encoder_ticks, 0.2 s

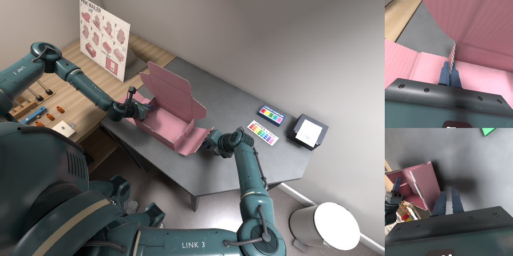R joints 78 57 -101 88 119 -55 15, 473 -224 889, -1 56 -83, 3 -83 -56, 15. L joints 78 32 -120 111 12 -71 112, 498 124 861, 76 2 -65, 2 -100 0, 2. Torso joints 437. Base. Camera 176 -366 1594, 40 30 -87, 59 -81 0
2939,2691,897,3051,3402,1422,2215,15,2937,2416,687,3312,2185,1240,3323,2,437,0,0,2048

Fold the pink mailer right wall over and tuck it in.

2967,2685,880,3125,3319,1485,2328,26,2916,2411,677,3295,2148,1235,3345,0,436,0,0,2048
